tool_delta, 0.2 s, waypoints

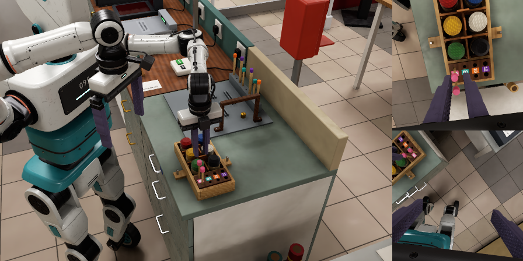R -184 602 735, 0 100 0, -45 0 -89, 128. L 9 855 912, 2 100 -1, 94 -1 34, 22. Base. Camera 1024, 0 64 76, 100 1 0

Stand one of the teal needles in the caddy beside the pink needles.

R500500500 L558563489500500500505
